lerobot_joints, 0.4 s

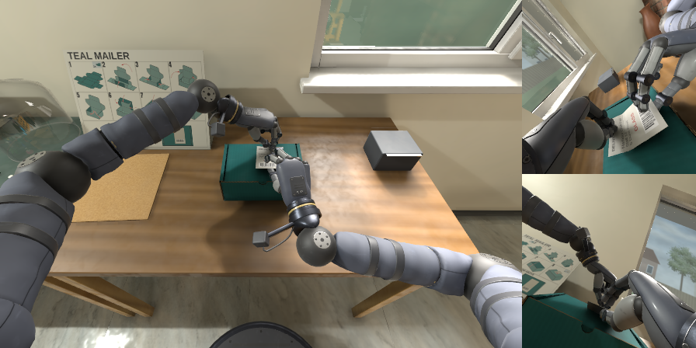R joints 38 37 -77 127 129 66 -84, 506 -25 899, 82 33 -47, 50 -1 87, 11, tips 13 32 124, 24 58 125, 7 58 125, -10 42 56, -22 41 51. L joints 74 25 -73 76 106 -53 -42, 596 -25 878, 4 -27 -96, -15 95 -27, 0, tips 14 -49 121, 22 -50 125, 5 -50 123, -10 -42 56, -22 -42 51. Torso joints 586. Base. Head 0 49. Camera 128 0 1295, 66 0 -75, 0 -100 0
{"right_j1.pos": 37.9, "right_j2.pos": 36.9, "right_j3.pos": -76.7, "right_j4.pos": 127.1, "right_j5.pos": 129.3, "right_j6.pos": 66.2, "right_j7.pos": -84.4, "right_grip.pos": 11, "right_thumb_x.pos": 13.5, "right_thumb_y.pos": 32.1, "right_thumb_z.pos": 124.5, "right_index_x.pos": 23.8, "right_index_y.pos": 57.5, "right_index_z.pos": 125.2, "right_middle_x.pos": 6.7, "right_middle_y.pos": 57.8, "right_middle_z.pos": 124.6, "right_ring_x.pos": -10.4, "right_ring_y.pos": 42.4, "right_ring_z.pos": 56.5, "right_little_x.pos": -22.0, "right_little_y.pos": 41.3, "right_little_z.pos": 51.2, "left_j1.pos": 74.4, "left_j2.pos": 25.0, "left_j3.pos": -73.4, "left_j4.pos": 76.4, "left_j5.pos": 106.3, "left_j6.pos": -52.7, "left_j7.pos": -41.9, "left_grip.pos": 0, "left_thumb_x.pos": 14.2, "left_thumb_y.pos": -49.1, "left_thumb_z.pos": 121.5, "left_index_x.pos": 22.4, "left_index_y.pos": -50.4, "left_index_z.pos": 125.4, "left_middle_x.pos": 5.3, "left_middle_y.pos": -50.4, "left_middle_z.pos": 123.4, "left_ring_x.pos": -9.8, "left_ring_y.pos": -42.5, "left_ring_z.pos": 56.4, "left_little_x.pos": -22.1, "left_little_y.pos": -42.2, "left_little_z.pos": 51.3, "t1.pos": 586.1, "forward.pos": 0.0, "left.pos": 0.0, "turn_left.pos": 0.0, "pan.pos": 0.0, "tilt.pos": 48.8}

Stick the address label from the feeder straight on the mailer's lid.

{"right_j1.pos": 35.9, "right_j2.pos": 38.0, "right_j3.pos": -77.6, "right_j4.pos": 133.3, "right_j5.pos": 128.4, "right_j6.pos": 69.7, "right_j7.pos": -87.8, "right_grip.pos": 21, "right_thumb_x.pos": 15.7, "right_thumb_y.pos": 26.9, "right_thumb_z.pos": 123.6, "right_index_x.pos": 23.8, "right_index_y.pos": 61.7, "right_index_z.pos": 125.2, "right_middle_x.pos": 6.6, "right_middle_y.pos": 61.7, "right_middle_z.pos": 125.3, "right_ring_x.pos": -10.3, "right_ring_y.pos": 41.3, "right_ring_z.pos": 64.2, "right_little_x.pos": -21.2, "right_little_y.pos": 39.3, "right_little_z.pos": 56.2, "left_j1.pos": 74.0, "left_j2.pos": 24.9, "left_j3.pos": -73.7, "left_j4.pos": 75.8, "left_j5.pos": 106.1, "left_j6.pos": -52.8, "left_j7.pos": -42.4, "left_grip.pos": 0, "left_thumb_x.pos": 18.9, "left_thumb_y.pos": -74.0, "left_thumb_z.pos": 107.8, "left_index_x.pos": 19.3, "left_index_y.pos": -33.4, "left_index_z.pos": 117.5, "left_middle_x.pos": 4.6, "left_middle_y.pos": -38.4, "left_middle_z.pos": 116.4, "left_ring_x.pos": -10.8, "left_ring_y.pos": -43.5, "left_ring_z.pos": 55.5, "left_little_x.pos": -21.8, "left_little_y.pos": -41.7, "left_little_z.pos": 51.9, "t1.pos": 585.7, "forward.pos": -0.1, "left.pos": 0.0, "turn_left.pos": 0.0, "pan.pos": 0.0, "tilt.pos": 48.8}
